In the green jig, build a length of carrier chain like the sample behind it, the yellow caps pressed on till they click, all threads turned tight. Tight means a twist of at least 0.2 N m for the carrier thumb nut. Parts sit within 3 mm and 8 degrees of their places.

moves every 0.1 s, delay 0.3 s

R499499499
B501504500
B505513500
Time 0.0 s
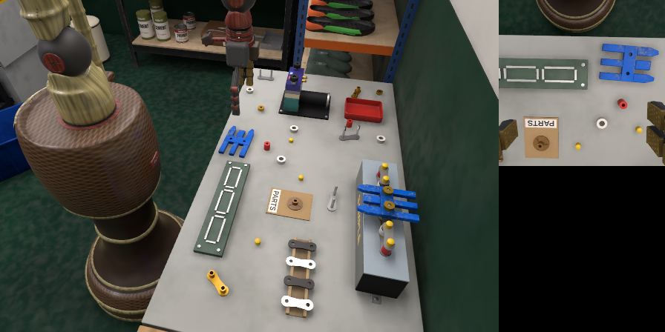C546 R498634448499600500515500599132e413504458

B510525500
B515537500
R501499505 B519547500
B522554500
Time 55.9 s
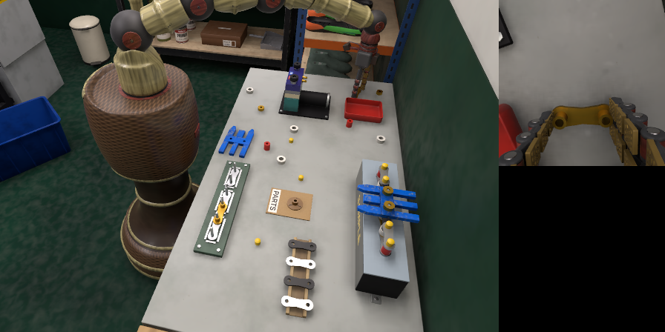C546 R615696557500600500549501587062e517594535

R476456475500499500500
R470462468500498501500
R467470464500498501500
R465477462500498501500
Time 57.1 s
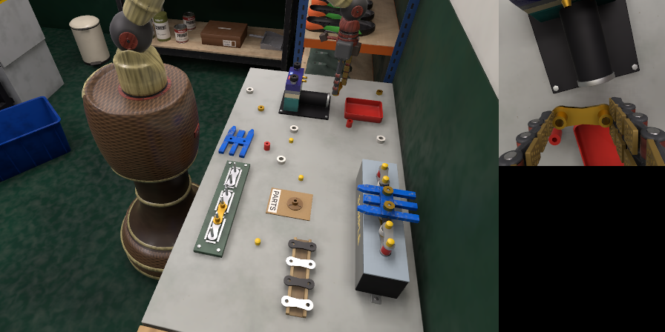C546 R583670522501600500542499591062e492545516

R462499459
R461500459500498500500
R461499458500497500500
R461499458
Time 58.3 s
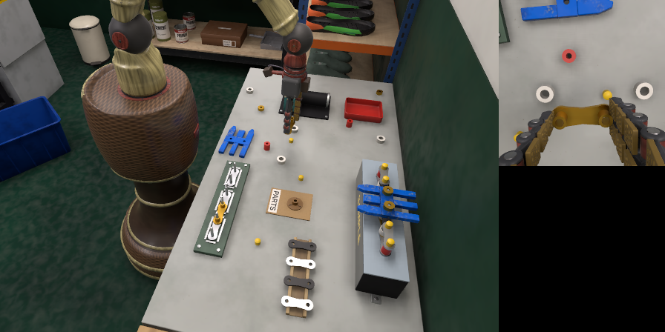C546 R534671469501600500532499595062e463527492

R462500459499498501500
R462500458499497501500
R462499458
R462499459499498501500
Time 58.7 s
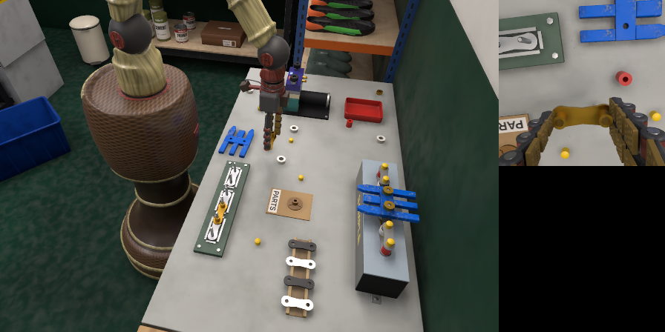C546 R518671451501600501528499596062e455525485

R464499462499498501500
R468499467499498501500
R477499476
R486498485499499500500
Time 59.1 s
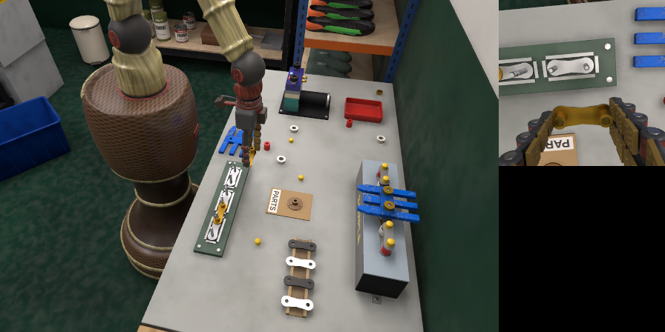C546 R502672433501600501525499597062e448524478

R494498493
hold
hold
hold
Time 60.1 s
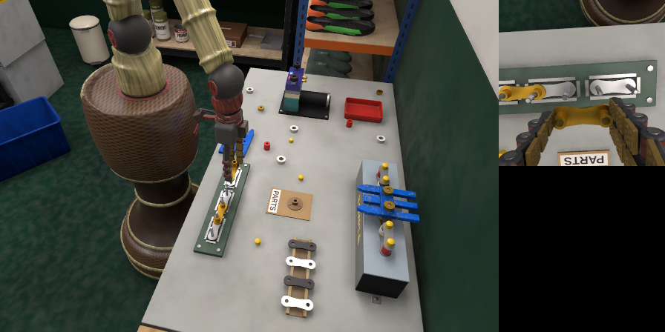C546 R491673422500600500523500597062e444524473

hold
hold
R494501503500499500500
R488504504
R488508503
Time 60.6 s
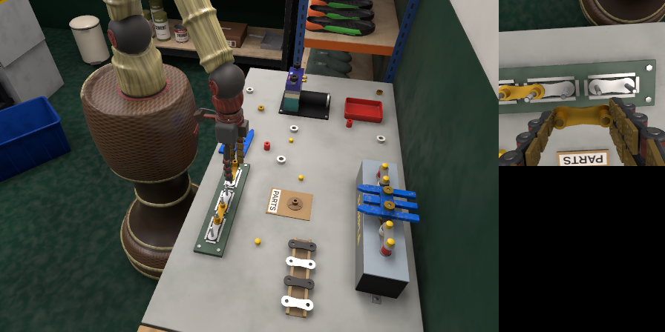C546 R491672422500600500523500597062e444524473

R492510502
R496511502
R499510501
R499513501
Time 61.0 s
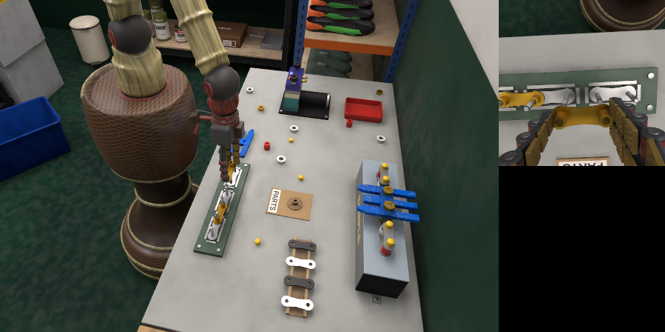C546 R488675423501600500522500598062e443525473

R499517502
R499521502
R499521501
R499517501
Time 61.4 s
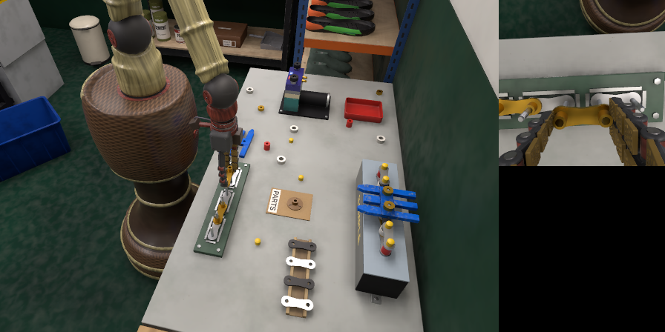C546 R487680423500600500522500598062e446527470

R499511501
R499504501
hold
hold
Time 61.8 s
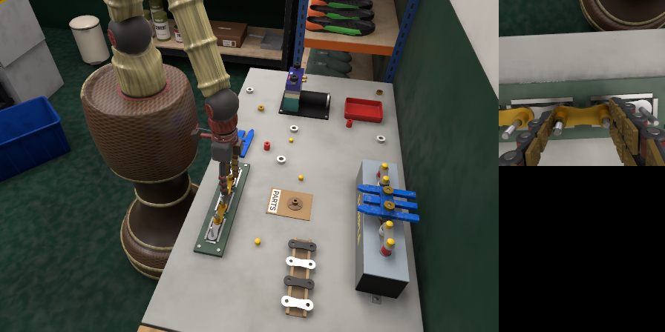C546 R487690423500600500522500598062e450532466

R499498501500500500513
hold
hold
hold
hold
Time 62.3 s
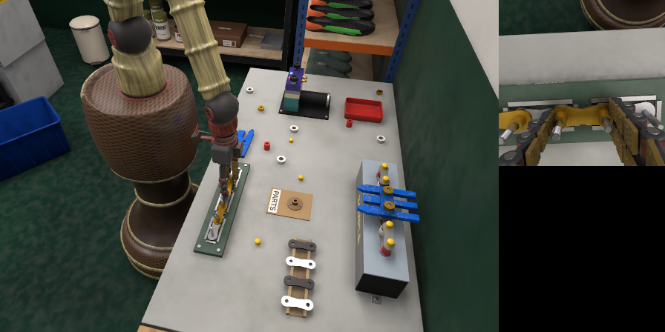C546 R487691423500600500522500598062e450533465

hold
hold
hold
hold
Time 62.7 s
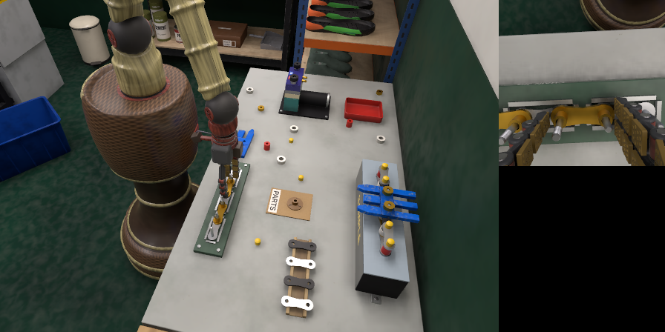C546 R487691423500600500522500598076e450533465

hold
R499489501
R499478501
R499466501
R500461502500499500473
R505468505500497500500
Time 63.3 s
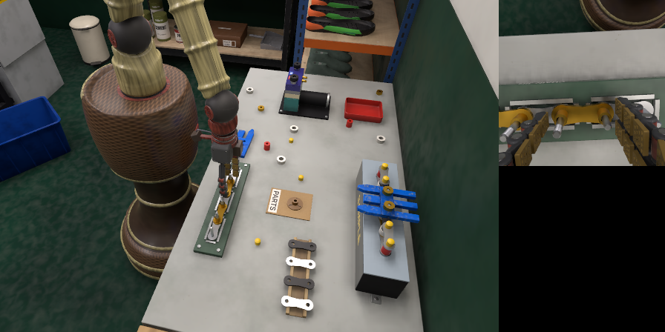C546 R487689423500600500522500598075e450532466

R510483510500494501500
R521496517500489501500
R531503524500484500500
R535504529500482500500
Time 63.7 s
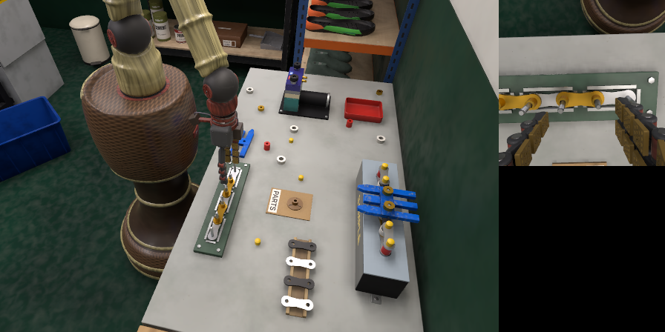C546 R488676424500600500519500598075e444525473

R535502530500481499500
R535502530500480499500
R535505530501480499500
R535509530501481499500
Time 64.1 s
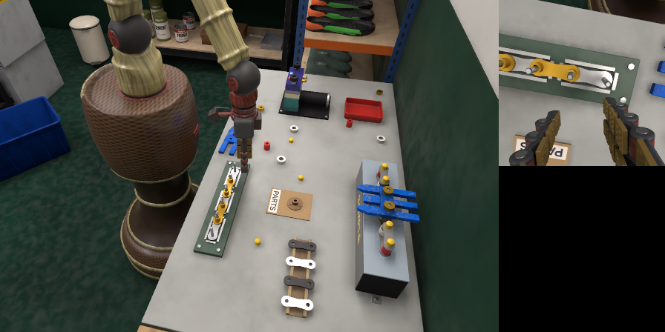C546 R502677434499600499496501600048e450526476

R535512529501481499500
R533515528500482499500
R531515525500483499500
R522511519500488499500
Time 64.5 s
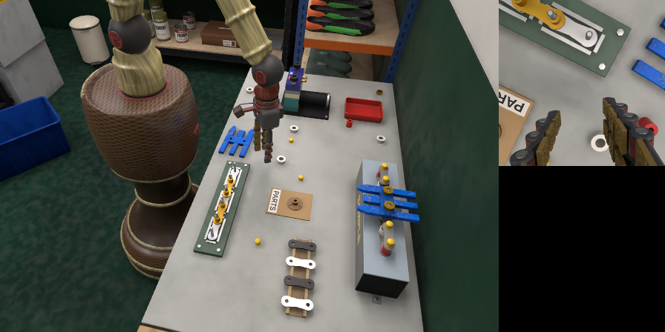C546 R517680447499600500467500594048e459529480

R513506512501492499500
R505502505
hold
R499499500
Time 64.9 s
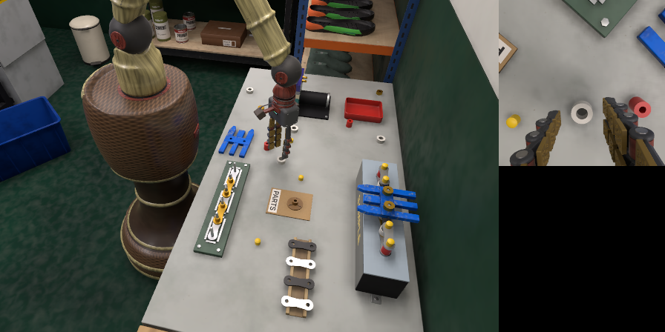C546 R529686456499600499448500585048e469534483

hold
hold
hold
R499504500
R499511499
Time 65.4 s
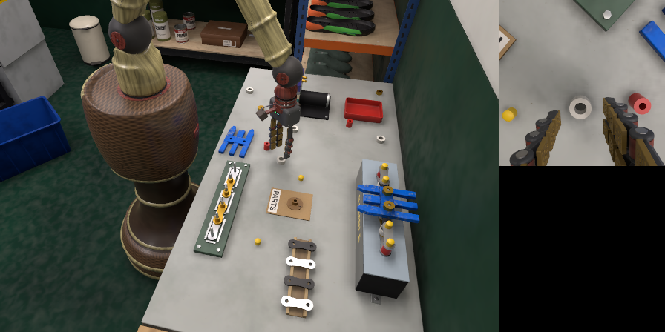C546 R529687457500600500446500584048e470535484

R499517499
R500518500
R500514500
R499509500
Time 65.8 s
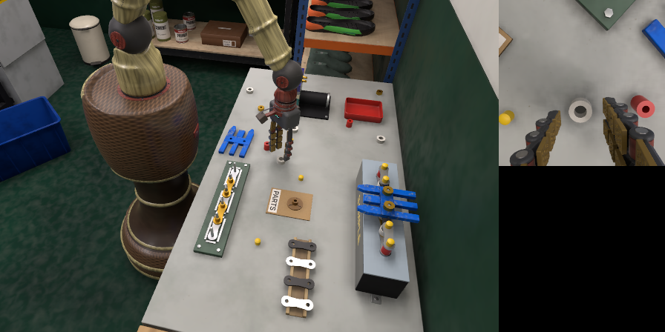C546 R529690457500600500446500584048e471537483

R499503500
hold
hold
R499499501500500500460
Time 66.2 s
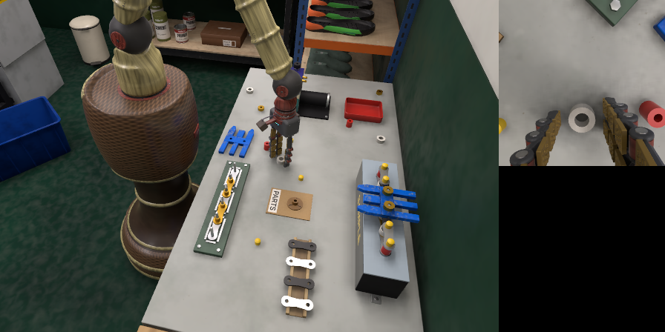C546 R530696456500600500446500584048e475541481

R499499501500500500460
R499498500500500500460
R499498500
R499498500500500500460
R499499501500500500460
hold
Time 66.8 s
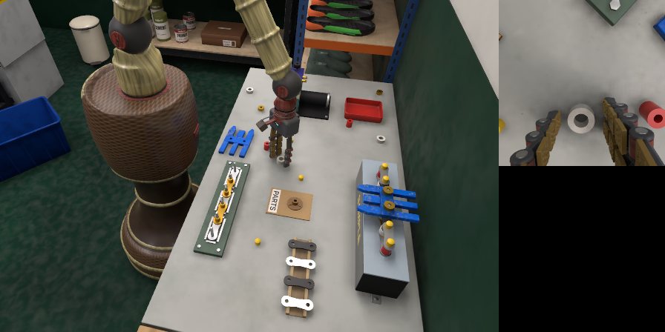C546 R530697457500600500446500584047e475541481

hold
hold
hold
hold
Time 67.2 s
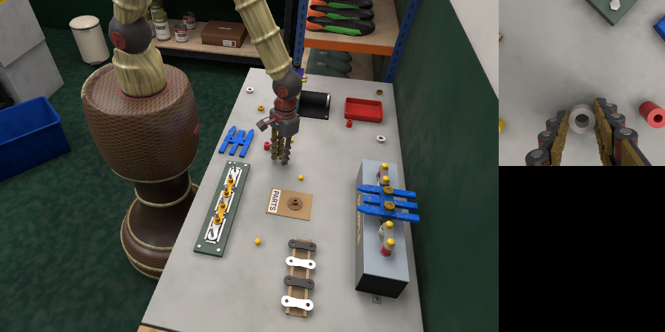C546 R530696457500600500446500584028e475541481

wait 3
R499499500
hold
hold
R499490500
R497480499500499500500
R491470495499496500500
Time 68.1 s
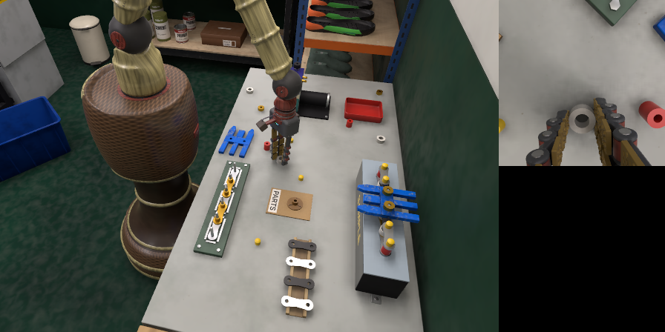C546 R530696457500600500446500584028e475541481

R483466490500491500500
R475468483500486500500
R469475478500483500500
R465483477500482501500
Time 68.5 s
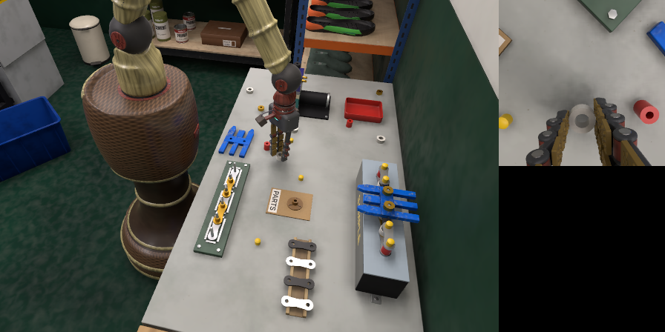C546 R528690456500600500444500583028e470536482

R464488477500481501500
R465492477499481501500
R465496478499481501500
R464499478499481501500
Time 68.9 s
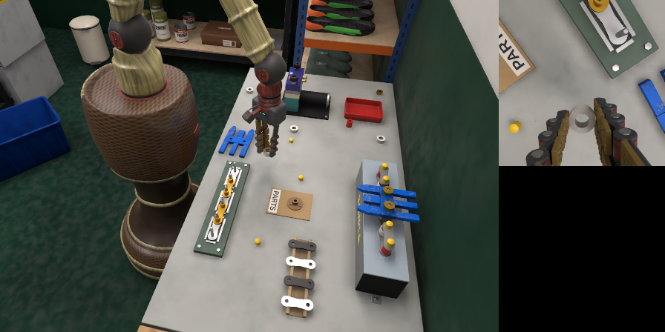C546 R516679447501600500426500568028e459528481

R465500477499481500500
R467500479499482500500
R470501481499484501500
R480508488499489501500
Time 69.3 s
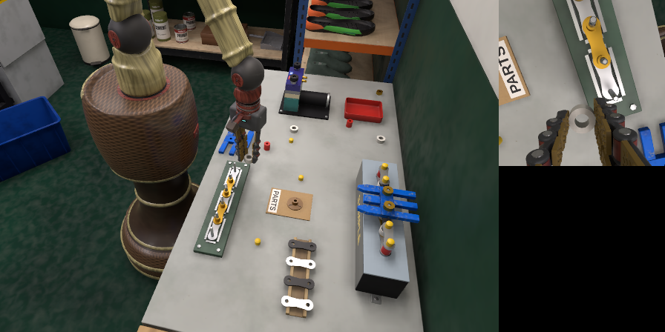C546 R501677437500600500410500544028e450526478

R490515494
R496517499500498501500
R499514501500499500500
R500507501
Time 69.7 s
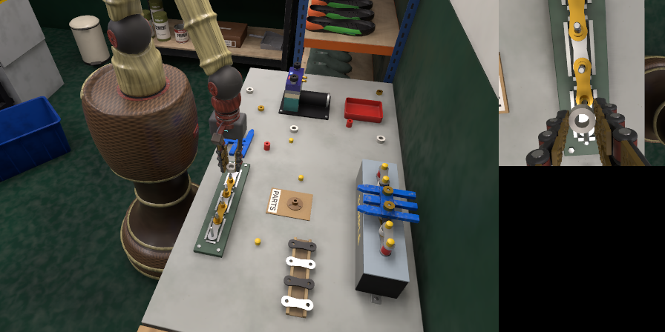C546 R489679429501600500403501523028e446526474

hold
hold
R499498501
hold
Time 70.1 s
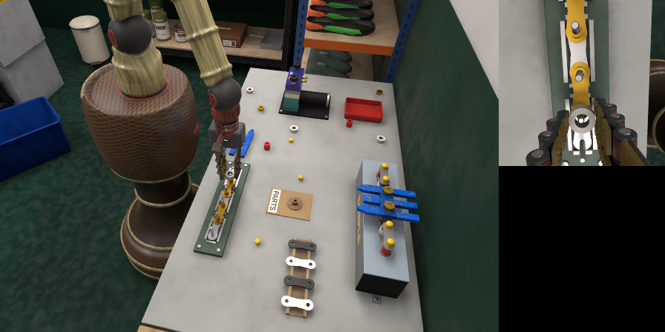C546 R489686429500600500402500521028e448529471

R500500501
R500502500
R499504500
R499504501
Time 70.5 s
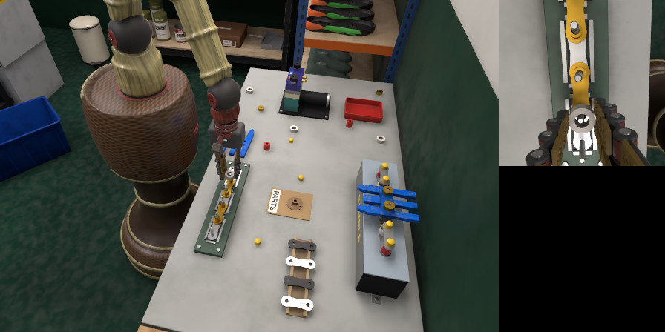C546 R488686429500600500402500521028e448529471

R499503501
hold
hold
R499499501
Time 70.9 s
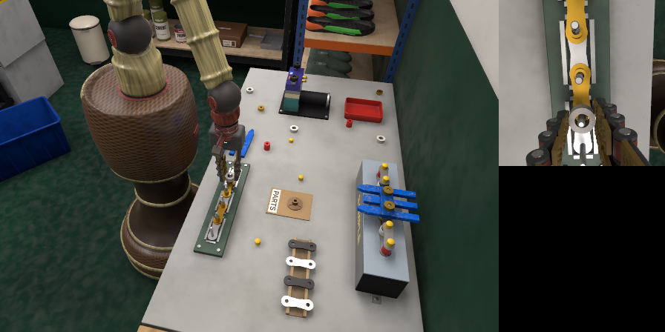C546 R489687429500600500402500521028e449530470

R499496502
R499494502
R499492501
hold
hold
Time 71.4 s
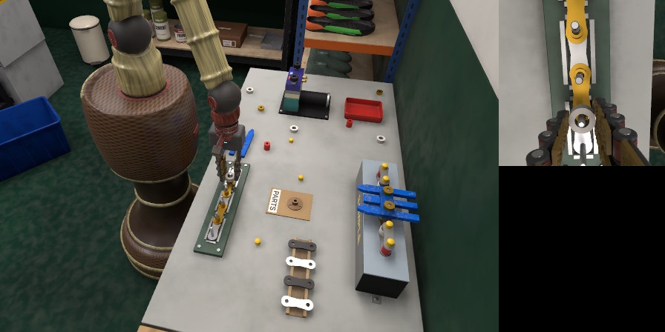C546 R489687429500600500402500521028e449530470

hold
hold
hold
hold
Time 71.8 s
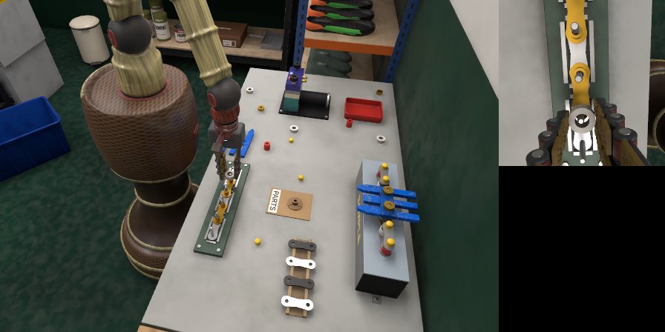C546 R488685429500600500402500521028e448529471

R499498502
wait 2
R500498501
hold
R499498501
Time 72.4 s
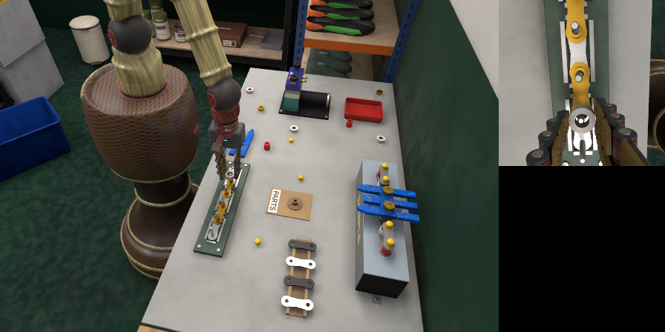C546 R489685429500600500402500521028e448529471

R499499501
R499502501
R499504501
R499505501
R500503501
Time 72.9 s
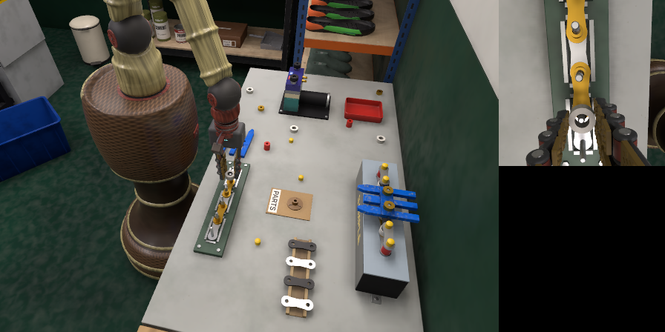C546 R489685429500600500402500521028e448529471

hold
hold
hold
R499501501
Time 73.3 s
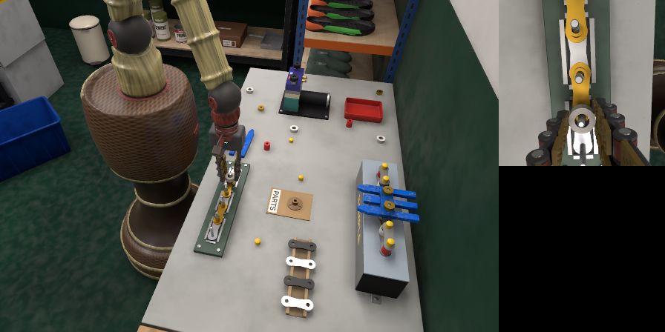C546 R489688429500600500402500521028e449530470

R499504501
R499505501
R499504501500500500512
R499502501
hold
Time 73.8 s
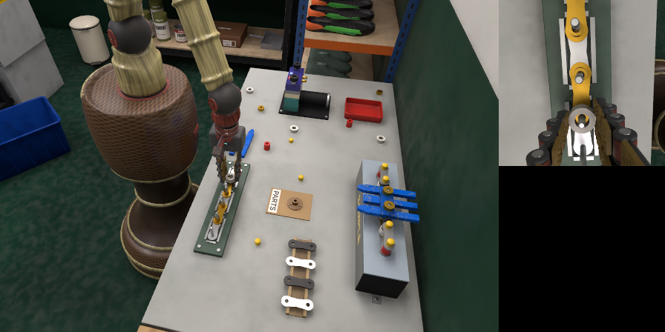C546 R489689429500600500402500521028e450531469

hold
hold
hold
hold
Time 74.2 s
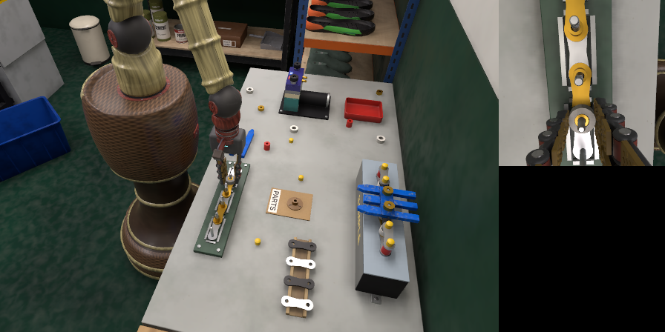C546 R489691429500600500402500521028e451532468

hold
hold
hold
R499490501
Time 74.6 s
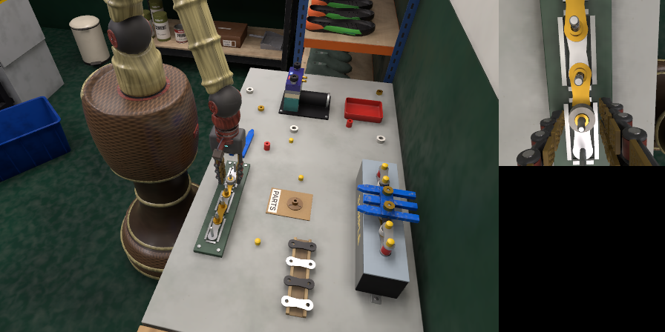C546 R489691429500600500402500521040e451532468

R499481501
R501471503
R503467507500500500508
R512475516
R520488526
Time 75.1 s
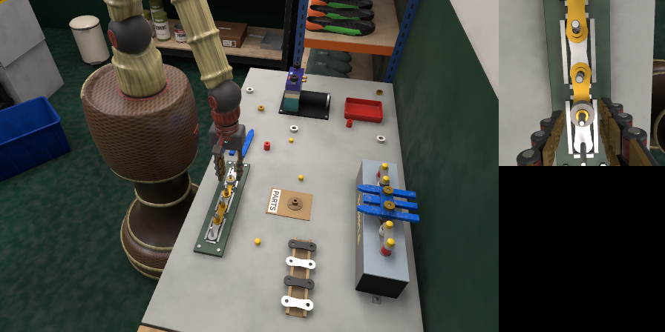C546 R489686429500600500402500522040e449530470

R528498535
R532500540
R533501542
R532500542
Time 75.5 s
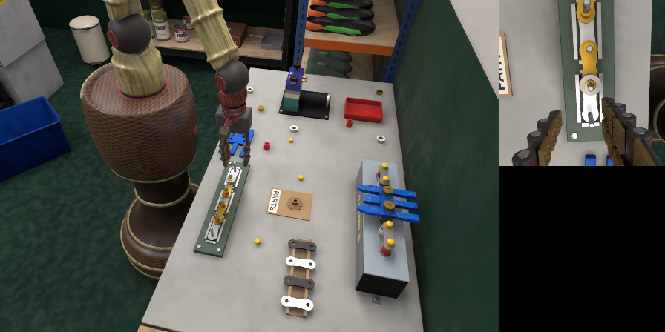C546 R495678437500600500402500522048e447525477

R532499542
R532499542
R533499542
R533499542
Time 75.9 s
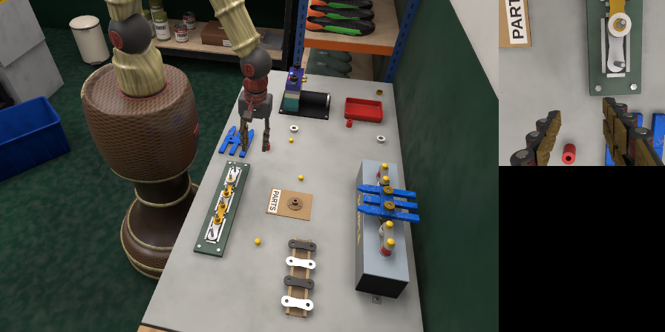C546 R509678454499600499402499522048e454525485

R533500542
R532503541
R532508540
R531512539
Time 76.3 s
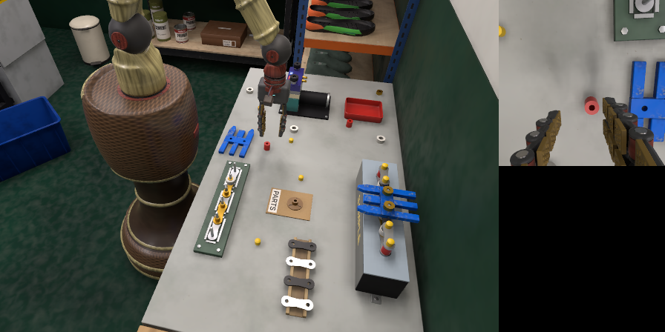C546 R523678472499600499402499522048e461527493

R528515535
R524515530
R517511521
R510506512
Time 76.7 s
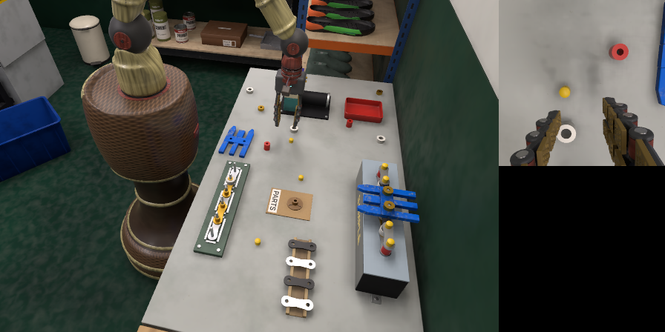C546 R537683489499600499402499522048e470531500

R503502505
R500500501
hold
hold
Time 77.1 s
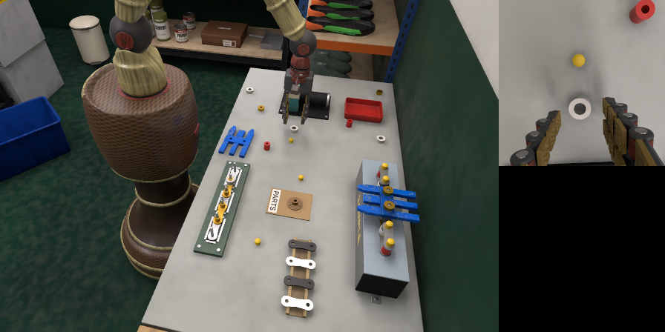C546 R544687498499600499402500522048e477536504

hold
hold
R499498497
hold
hold
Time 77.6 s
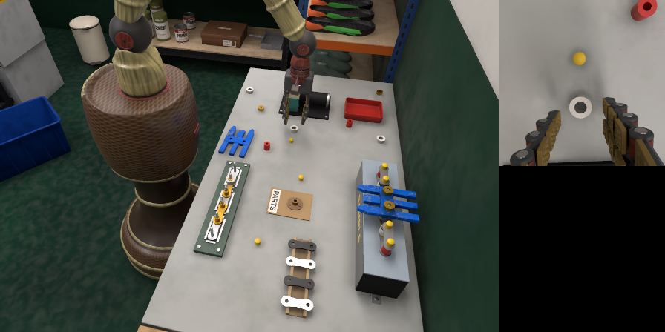C546 R544688498500600500402500521048e478537504

hold
R499505499
R500511499
R500516499
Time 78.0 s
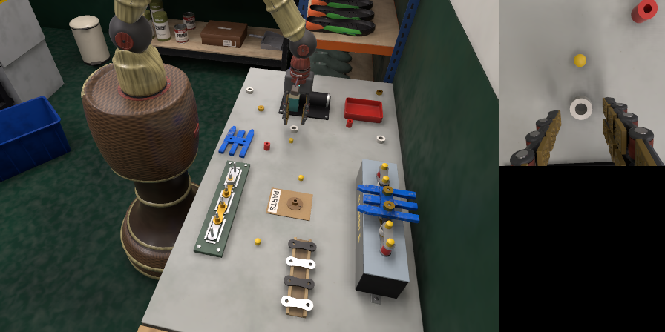C546 R544687497500600500402500521048e478537504

R500517499
R499515499
R498509499
R498503500
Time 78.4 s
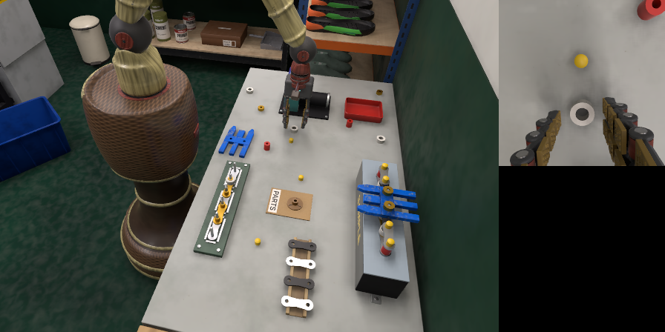C546 R544693497500600500402500521048e480539503

hold
hold
R500498499500500500460
R500498499500500500460
